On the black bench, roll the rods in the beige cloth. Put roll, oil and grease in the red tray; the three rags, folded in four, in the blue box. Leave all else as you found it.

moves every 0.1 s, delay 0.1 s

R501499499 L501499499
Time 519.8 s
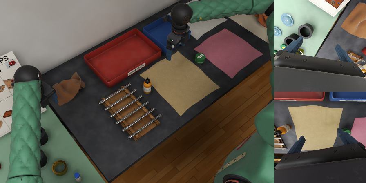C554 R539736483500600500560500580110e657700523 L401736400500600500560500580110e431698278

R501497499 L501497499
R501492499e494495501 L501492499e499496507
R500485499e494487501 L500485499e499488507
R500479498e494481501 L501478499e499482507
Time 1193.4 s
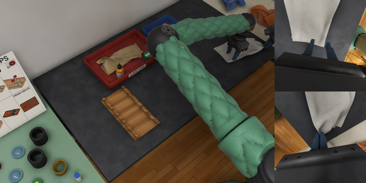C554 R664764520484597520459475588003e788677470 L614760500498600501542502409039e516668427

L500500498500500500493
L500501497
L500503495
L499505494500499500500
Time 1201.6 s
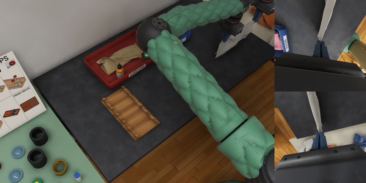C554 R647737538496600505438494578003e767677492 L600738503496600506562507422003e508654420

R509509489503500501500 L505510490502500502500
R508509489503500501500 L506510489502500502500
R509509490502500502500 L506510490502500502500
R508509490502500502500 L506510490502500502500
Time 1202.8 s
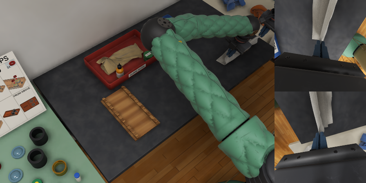C554 R656751527488598514438482576003e780678479 L608752493489598515562519423003e511655423

R506509492502500502500 L504509491502500503500
R507510492502500502500 L505510491502500503500
R507510493503501501500 L505509492502499502500
R506509493503500501500 L504508493502499502500
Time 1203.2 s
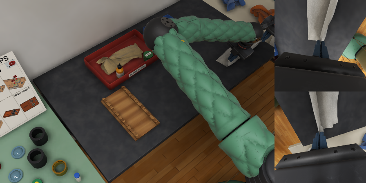C554 R658756524485597517439477576003e784678475 L610757490486597518561523424003e513656424

R505508494502500501500 L503507493
R505506494502500501500 L503507493501500502500
R505506494502500501500 L503507493502500502500
R505507495502500502500 L503506493502500502500e509504506
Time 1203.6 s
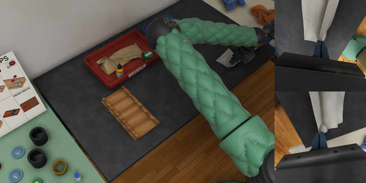C554 R660760521484597520439474575003e786677473 L612760487483596521560526425003e515658426

R505507495502500501500 L503506494e507503505
R505507494502500501500e501503497 L503506493501500502500
R504506495502500501500e502504497 L503506493502500502500e506505505
R503504496502501501500 L502505494e507505505
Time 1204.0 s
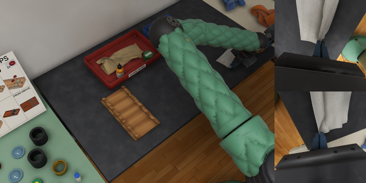C554 R662764519481596522440471574003e788677470 L614764485482596523560530426003e518658427

R502502498 L501502496
R502503498501500500500 L500502497
R501500499 L499500498500500501500
hold
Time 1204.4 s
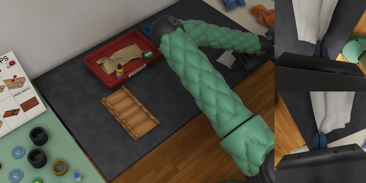C554 R663765518480595524440469574003e789677468 L614765484481595524560531426003e519658428

hold
hold
R501496499501500500523 L500498498500500500523
R501495499 L500496498
R501494498 L500495497
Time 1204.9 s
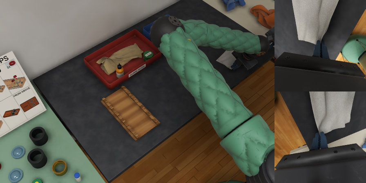C554 R663765518480595524440469574015e790677468 L615765484481595524559531426003e519658428

R500494497 L501495497
R501495497 L502495497
R501496497 L502495497
R501497498
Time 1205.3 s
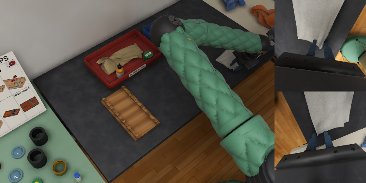C554 R664763517480595524440469574026e790677467 L615763483481595524559531426026e519657428

hold
hold
hold
R500497499499500499500 L500497498
R500495498 L500496498
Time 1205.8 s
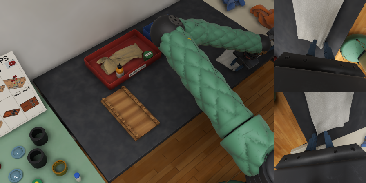C554 R664763517480595524440469574026e791677467 L615763483481595524559531426026e519657428

R500493498499500499500 L500494498499500499500
R501492498498500499500 L500492497498500498500
R501490499498500498500 L500490497498500498500
R501488498498500498500 L500489497498500498500
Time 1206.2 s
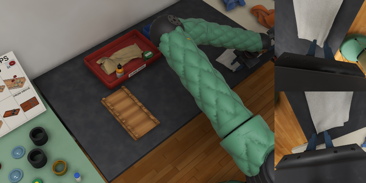C554 R664761517482596522440471574026e790677467 L615761483482596523560529425026e518657427

R501488498498500498500 L501488497497500498500
R501489498497500498500 L501489497497500498500
R501490499497500498500 L500490496498499498500
R501491499498500498500 L500491497499500498500
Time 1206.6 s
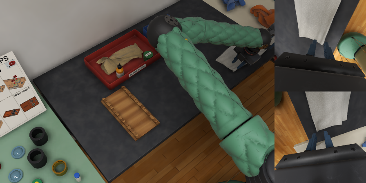C554 R665757517485597519439476575026e790677467 L616757482485597519561524424026e516656426

R500493498 L501493498499500499500
R500495498500500499500 L500495498
L500497498499500500500
hold
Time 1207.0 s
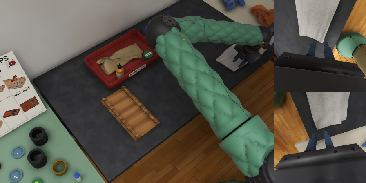C554 R665754517487598517439479576026e790677468 L616754481486598517561522424026e515655425

hold
R498498499499502500512e496507505 L496497497500500499510
R496497498499504500500 L492495495
R492495498498507500500 L486492492499500499500
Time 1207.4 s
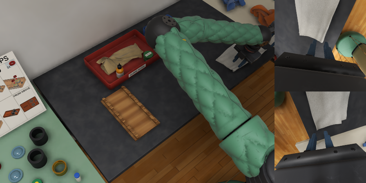C554 R665754517487598516439479577026e789677468 L615754481487598516561521424029e514656424

R488494497497511500500 L481488489499500499500
R485495497497514499500 L475487486498500498500
R484494497497515499500 L472485485497500498500
R483493497496516500500 L470484485497500498500e476495479
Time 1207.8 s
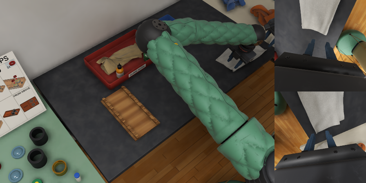C554 R660753516490598514452483586038e785679474 L607750477489598514562518423036e505654418

R484493497496516500500 L471484484498500498500e476492477
R484493497496516500500 L471484484498500498500
R483493497496516500500 L471484484497500498500
R482493496496516500500 L470485484497500498500
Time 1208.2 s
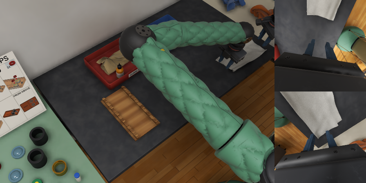C554 R653750516493599510475488596038e778679481 L594743471492599511562513423036e493650406

R480495495497516500500 L470487484497500499500
R479497494498516499500 L469489485498500499500e480497475
R477499492498516499500 L468491484498500499500
R476500491498516500500 L467493484498500499500
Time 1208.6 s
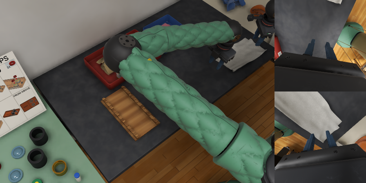C554 R644749514496600507499493600038e770680489 L580738464495600507562509422036e482648393

R476501490498517500500 L467494484498500499500
R476500490498516499500 L468494484498500499500
R475500490498516499500e471501521 L468493484499500499500e483500471
R475500490498516500500e472500519 L468493484499500499500
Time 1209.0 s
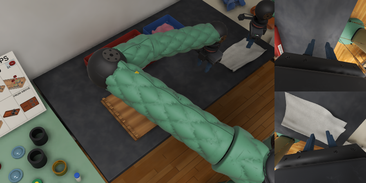C554 R633750510498600504525496597038e759682497 L566736458497600504562505422036e472649379

R475500490498516500500 L467493483498500499500
R475501490498517499500 L467494483498500498500
R475502491498517499500 L467494484
R477503491499514500500 L468496484499499499500e488503471
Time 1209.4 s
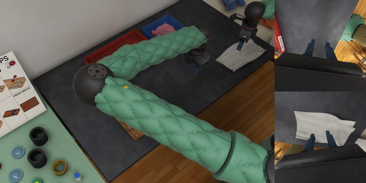C554 R622751507500600502548499588038e748682505 L551733451499600502562502422036e464649364

R480505490500512500500 L471496483
R483507490500511500500 L474497484499500500500
R484508491500510500500 L475498485
R484508492500509500500 L476499485
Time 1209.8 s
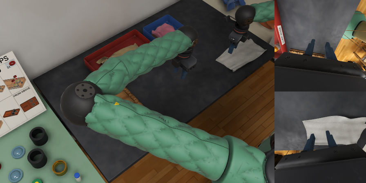C554 R613753503500600501565499576038e738684510 L538732445500600501563500422036e459649350

R485508492500509500500 L477499486e494503479
R487507492500508500500 L479499487
R489506492501507500500 L482498488
R492504494501505500500 L487499491
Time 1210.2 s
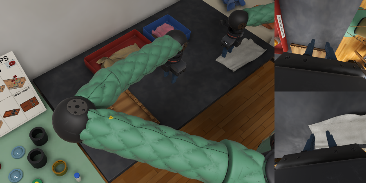C554 R606758500501600500575499566038e729687513 L527732439500600500563500422036e455651336

R495501496500503500500 L492499494
R498500498
hold
hold
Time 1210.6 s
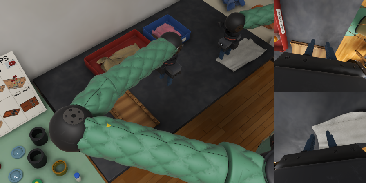C554 R604759499501600501578499563038e728688514 L524732437500600500563500422036e455651334

hold
R500499498
R500501498500501500500
R500504498500502500500e494501502
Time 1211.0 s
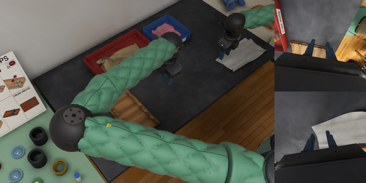C554 R604760499501600500578499562038e728688514 L524732437500600500563500422036e455651334

R501506498500502500500e495500502
R501507497501502500500
R501508497501503500500
R501507497500502500500
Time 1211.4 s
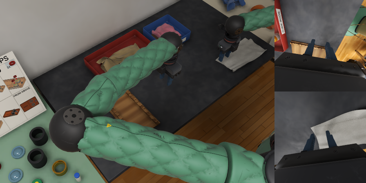C554 R604763498501600501580499560038e728688514 L524732437500600500563500422036e455652334

R500505498
R500503499
R500503499
R500503499
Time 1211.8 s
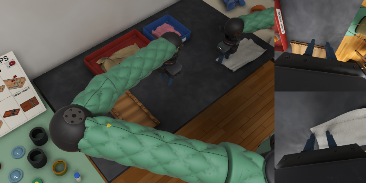C554 R604766498501600501581499559038e727690514 L524732437500600500563500422036e455652334

R500503498
hold
R501501498
R500502499
hold
